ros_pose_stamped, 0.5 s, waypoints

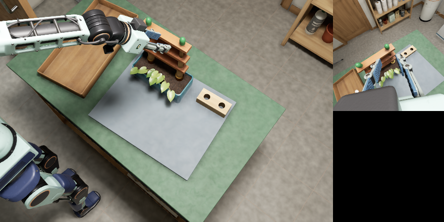R 620 -243 434, 64 -18 -75, -27 -96 0, 48. Base. Camera 181 -638 1276, 29 24 -93, 64 -76 0
pose: {position: {x: 0.6201, y: -0.2427, z: 0.4345}, orientation: {x: 0.925, y: -0.129, z: 0.353, w: 0.049}}
gripper: {position: 0.0478}
base: {forward: 0.0000, left: 0.0000, turn_left: 0.000}

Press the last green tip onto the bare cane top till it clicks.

pose: {position: {x: 0.6092, y: -0.2396, z: 0.4380}, orientation: {x: 0.927, y: -0.129, z: 0.349, w: 0.048}}
